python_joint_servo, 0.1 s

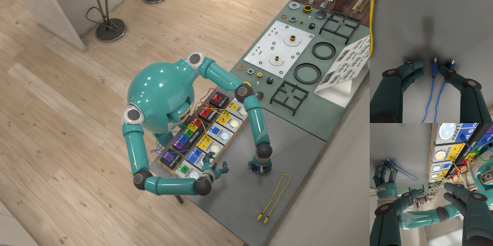R joints 90 53 -45 76 129 -91 -142, 504 -75 199, -33 71 -63, -94 -26 21, 50, tips 0 -34 145, 12 33 147, -12 33 147. L joints 109 30 -96 45 -72 77 -108, 640 94 4, 1 0 -100, -81 -58 -1, 29, tips 0 23 145, 12 -23 146, -12 -23 147. Torso joints 441. Base. Camera 864 -399 1475, -43 24 -87, 68 72 -13
right.servo_j([1.565, 0.930, -0.787, 1.328, 2.252, -1.591, -2.471])
right.gripper.move(0.050)
right.move_thumb(0.000, -0.034, 0.145)
right.move_index(0.012, 0.033, 0.147)
right.move_middle(-0.012, 0.033, 0.147)
left.servo_j([1.910, 0.517, -1.676, 0.791, -1.252, 1.351, -1.887])
left.gripper.move(0.029)
left.move_thumb(0.000, 0.023, 0.145)
left.move_index(0.012, -0.023, 0.146)
left.move_middle(-0.012, -0.023, 0.147)
torso.move(0.441)
base.move(0.000, 0.000, 0.000)

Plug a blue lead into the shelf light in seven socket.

right.servo_j([1.567, 0.929, -0.787, 1.325, 2.252, -1.592, -2.472])
right.move_index(0.012, 0.033, 0.146)
left.servo_j([1.904, 0.515, -1.676, 0.799, -1.249, 1.347, -1.881])
left.gripper.move(0.027)
left.move_thumb(0.000, 0.022, 0.144)
left.move_index(0.012, -0.021, 0.146)
left.move_middle(-0.012, -0.021, 0.146)
